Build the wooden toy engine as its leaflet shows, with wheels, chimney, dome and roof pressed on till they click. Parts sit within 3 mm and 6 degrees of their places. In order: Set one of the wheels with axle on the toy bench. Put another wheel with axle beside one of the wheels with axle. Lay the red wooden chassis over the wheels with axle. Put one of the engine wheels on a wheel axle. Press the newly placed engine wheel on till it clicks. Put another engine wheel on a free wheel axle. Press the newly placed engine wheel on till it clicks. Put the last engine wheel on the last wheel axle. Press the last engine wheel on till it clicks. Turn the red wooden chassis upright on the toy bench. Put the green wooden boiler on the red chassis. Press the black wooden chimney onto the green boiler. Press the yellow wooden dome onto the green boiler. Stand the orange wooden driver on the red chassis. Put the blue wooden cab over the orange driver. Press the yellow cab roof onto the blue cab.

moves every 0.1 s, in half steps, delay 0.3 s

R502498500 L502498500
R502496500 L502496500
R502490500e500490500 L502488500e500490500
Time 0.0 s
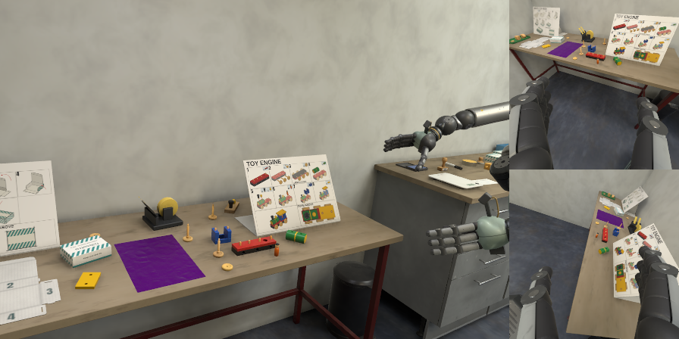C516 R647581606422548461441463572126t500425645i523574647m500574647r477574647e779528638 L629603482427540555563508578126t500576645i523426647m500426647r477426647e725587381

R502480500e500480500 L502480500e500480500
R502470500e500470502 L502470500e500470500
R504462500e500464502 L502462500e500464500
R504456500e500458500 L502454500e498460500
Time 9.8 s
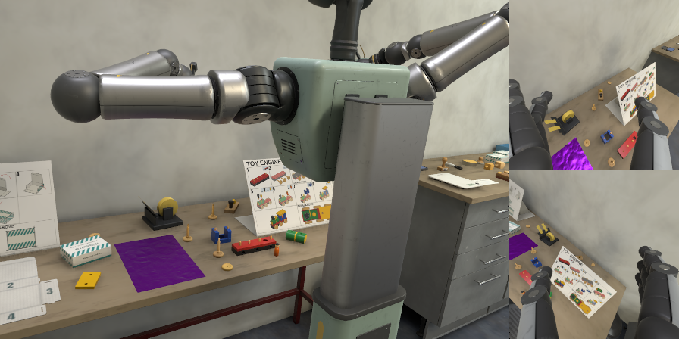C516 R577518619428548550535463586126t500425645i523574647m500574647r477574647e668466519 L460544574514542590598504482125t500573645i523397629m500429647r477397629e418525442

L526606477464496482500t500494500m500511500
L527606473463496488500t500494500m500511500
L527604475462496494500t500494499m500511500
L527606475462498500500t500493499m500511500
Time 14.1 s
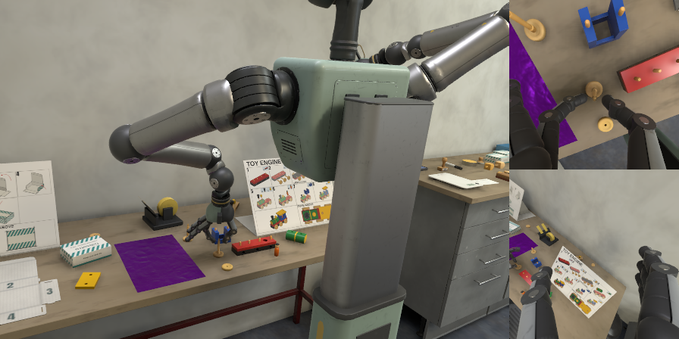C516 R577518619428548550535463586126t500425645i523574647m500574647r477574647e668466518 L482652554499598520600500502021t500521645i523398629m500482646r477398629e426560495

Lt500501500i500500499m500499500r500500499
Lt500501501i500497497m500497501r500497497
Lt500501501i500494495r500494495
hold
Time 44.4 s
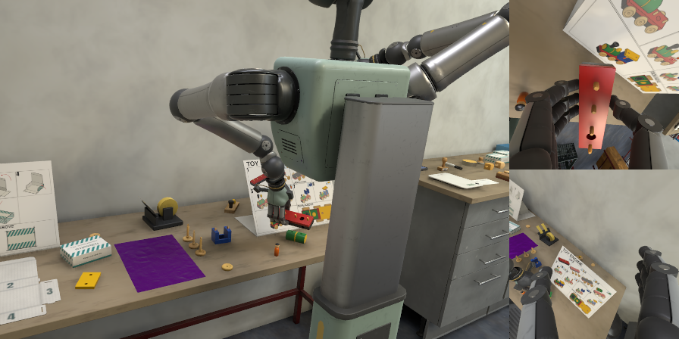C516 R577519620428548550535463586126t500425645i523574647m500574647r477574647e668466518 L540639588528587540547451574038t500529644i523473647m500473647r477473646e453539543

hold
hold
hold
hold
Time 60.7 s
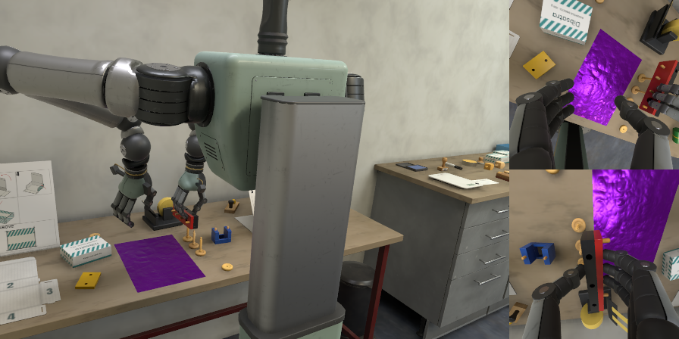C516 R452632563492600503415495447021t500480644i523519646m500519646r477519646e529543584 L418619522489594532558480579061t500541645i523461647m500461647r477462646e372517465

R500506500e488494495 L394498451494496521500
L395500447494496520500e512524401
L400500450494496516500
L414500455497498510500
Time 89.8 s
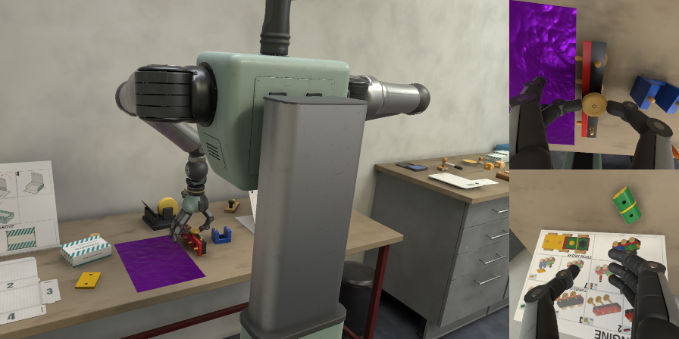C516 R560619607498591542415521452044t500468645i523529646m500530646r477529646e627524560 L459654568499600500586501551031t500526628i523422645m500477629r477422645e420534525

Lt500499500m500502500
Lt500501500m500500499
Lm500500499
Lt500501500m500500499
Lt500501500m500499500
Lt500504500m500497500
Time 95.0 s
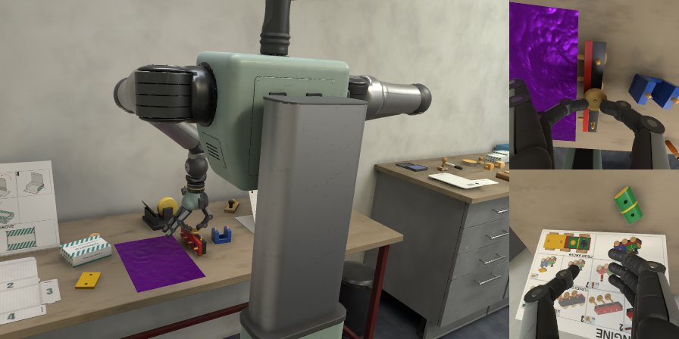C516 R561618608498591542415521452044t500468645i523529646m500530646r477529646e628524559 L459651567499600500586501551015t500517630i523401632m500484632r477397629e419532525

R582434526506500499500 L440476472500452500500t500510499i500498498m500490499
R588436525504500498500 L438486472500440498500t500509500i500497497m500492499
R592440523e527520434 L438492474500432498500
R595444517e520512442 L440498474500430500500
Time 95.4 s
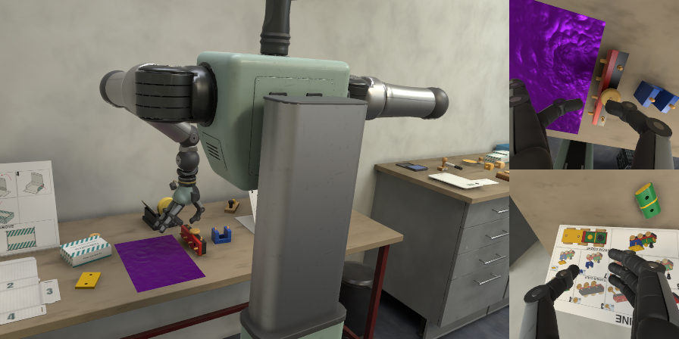C516 R574607613499589545415523452044t500468645i523529646m500530646r477529646e636525547 L450644564499600500575501566032t500526629i523399631m500475631r477397629e411528521

R597444512e520490444 L440498474500428500500m500499500
R593450495e515470447 L440500474500428500500t500501500
R584452482498500500500e513462449 L440500472500428500500
R556460463496500500500 L441502470500430500500
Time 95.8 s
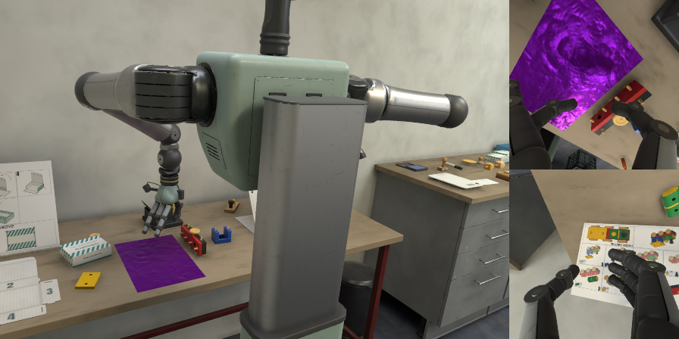C516 R595595618499589546415524452044t500468645i523529646m500530646r477529646e642529531 L437643558500600500532500595046t500533629i523398629m500469630r477397629e399530511

R521470452496502502500 L440500474500430500500
R491484447496502502500 L438504474500428500500
R471492451 L440502476500428500500
R469496465498500500500e499442486 L440504472500428500500
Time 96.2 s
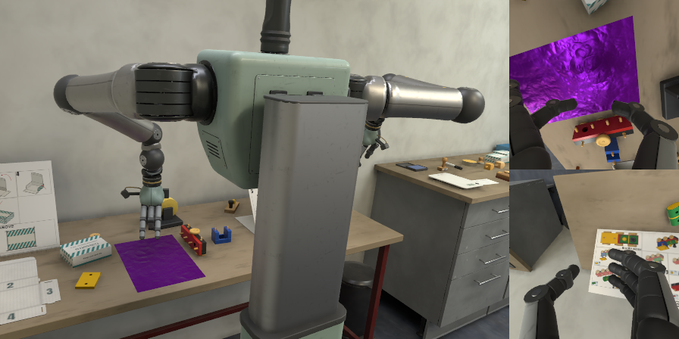C516 R610585613499590544415523452044t500468645i523529646m500530646r477529646e645523519 L424643552500600500477500597046t500533629i523397629m500469630r477397629e390532501

R476498478 L440502474500428500500
R485500486 L440502474500430500500e478506460
L442504474500430500500e480504460
L442504474500428500500e482506460
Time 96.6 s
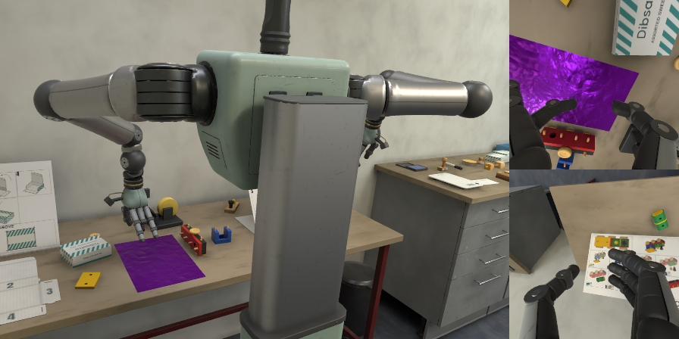C516 R606584604499591542415521452044t500468645i523530646m500530646r477529646e646518513 L411644547500600500429500571046t500533629i523397629m500469630r477397629e383535491

L440504472500428500500e484506460
L438504472500432500500
L436506472500436500500
L438506472500448500500
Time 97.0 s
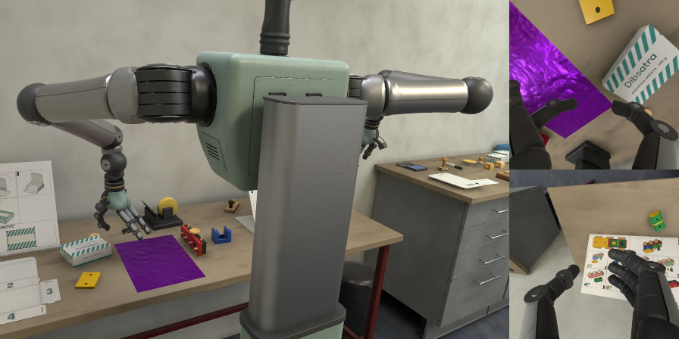C516 R604584604499591542415521452044t500468645i523530646m500530646r477529646e646515513 L398645542500600500403500523046t500533629i523397629m500469630r477397629e379537482

L442506472500462500500
R500498498 L456502480502478500500
L473500487502492500500
L487500493500498500500
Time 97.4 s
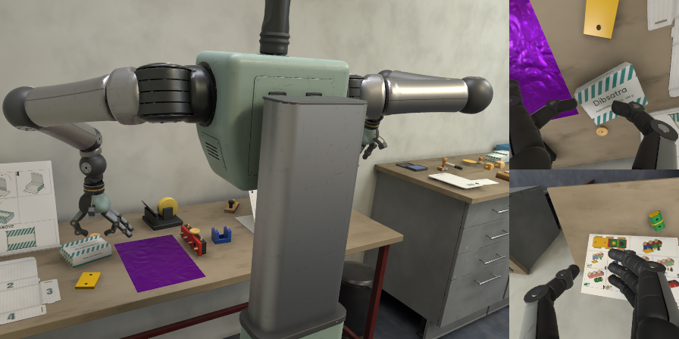C516 R604584604499591542415521452044t500468645i523530646m500530646r477529646e646515513 L384646536501600500402500479046t500533629i523397629m500469630r477397629e376538473

hold
L502500498500500502500
hold
hold
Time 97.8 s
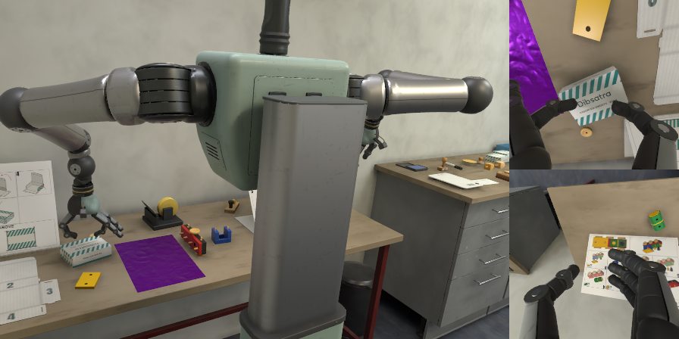C516 R604584604499591542415521452044t500468645i523530646m500530646r477529646e646515513 L379647534501600500404501472046t500533629i523397629m500469630r477397629e375538470

L500498498 B501500500
B508498500
B520494500
B532491500
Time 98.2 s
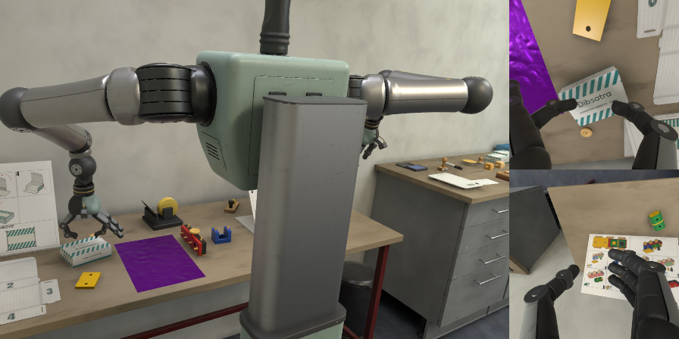C516 R604584604499591542415521452044t500468645i523530646m500530646r477529646e646515513 L379647534500600500404500472046t500533629i523397629m500469630r477397629e375538470

B542488500
B548486499
B551486499
B548487500
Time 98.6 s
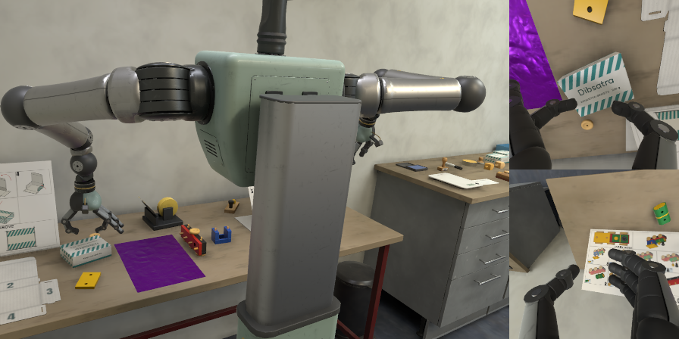C516 R602583612499591542415521452044t500468645i523530646m500530646r477529646e644515521 L377646543500600500404500472046t500533629i523397629m500469630r477397629e373538478

B542488500
B533490500
B523493500
B510497500
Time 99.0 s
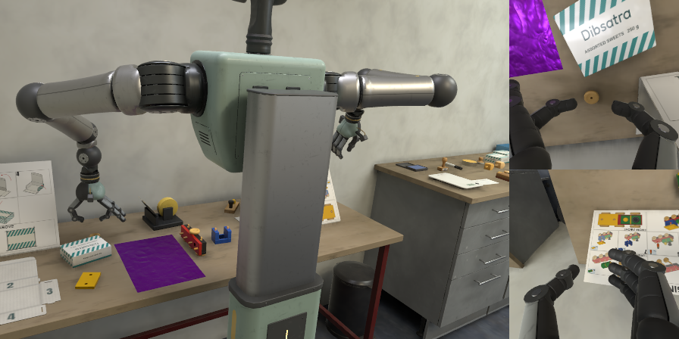C516 R596585637499591542415521452044t500468645i523530646m500530646r477529646e638515543 L371647567500600499404500472046t500533629i523397629m500469630r477397629e367538500

hold
hold
hold
hold
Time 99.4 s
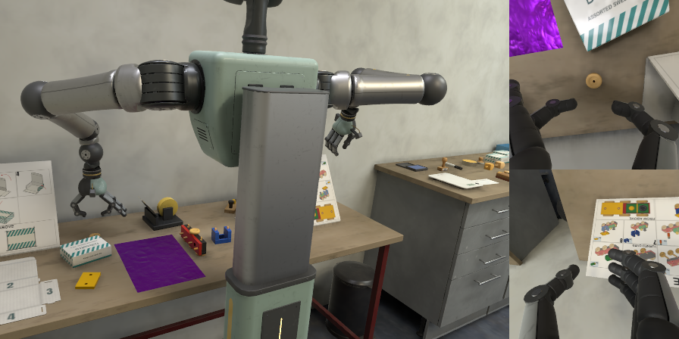C516 R595584645499591542415521452044t500468645i523530646m500530646r477529646e636515553 L369647575500600500404500473046t500533629i523397629m500469630r477397629e364538510

hold
hold
hold
hold
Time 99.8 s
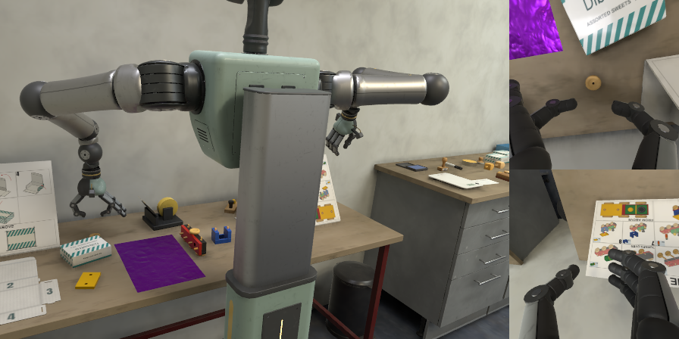C516 R595584643499591542415521452044t500468645i523530646m500530646r477529646e636515553 L369647574500600500404500472046t500533629i523397629m500469630r477397629e365538510

hold
L500494498
L500494498
L500500498
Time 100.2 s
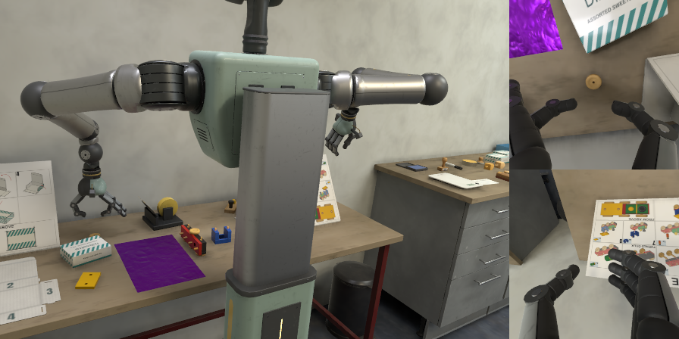C516 R595584644499591542415521452044t500468645i523530646m500530646r477529646e636515553 L369647574500600500404500472046t500533629i523397629m500469630r477397629e365538511

L500510498
L500522496
L498528496
L498524496
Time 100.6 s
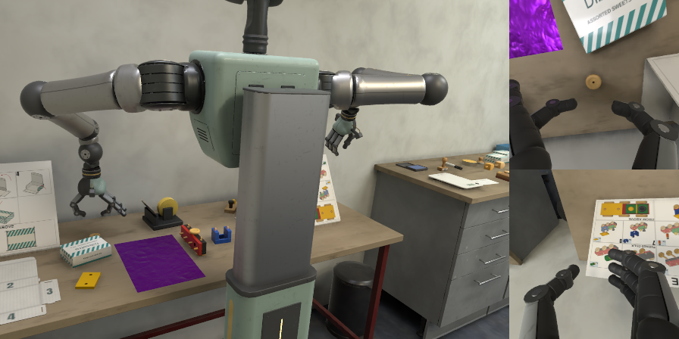C516 R595584644499591542415521452044t500468645i523530646m500530646r477529646e636515553 L369647574500600500404500472046t500533629i523397629m500469630r477397629e365538510

L500514498
L500506498
hold
hold
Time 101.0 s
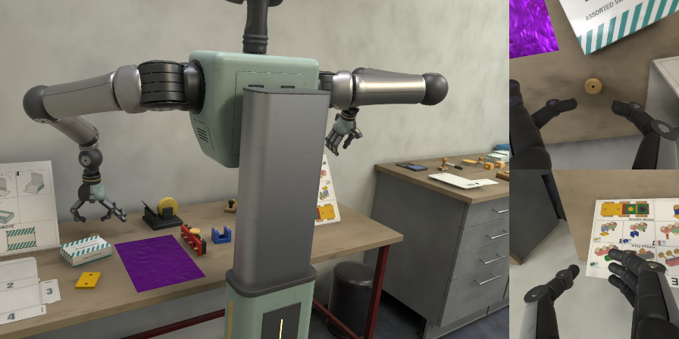C516 R595584644499591542415521452044t500468645i523530646m500530646r477529646e636515553 L369652574500600500404500473046t500533629i523397629m500469630r477397629e366541511

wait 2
L500504498
L500510498
L502520498
L502530498
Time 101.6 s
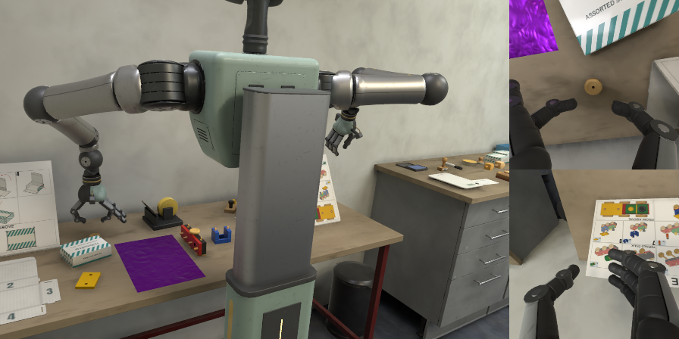C516 R595584644499591542415521452044t500468645i523530646m500530646r477529646e636515553 L369653574500600500404500472046t500533629i523397629m500469630r477397629e366541512

L502536498
L502538498
L502534500
L502526498
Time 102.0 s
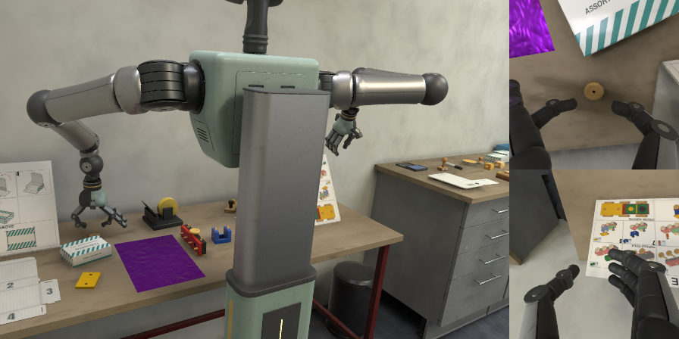C516 R595584644499591542415521452044t500468645i523530646m500530646r477529646e636515553 L370658574500600500404500473046t500533629i523397629m500469630r477397629e367544513

L500514498
L498506498
hold
hold
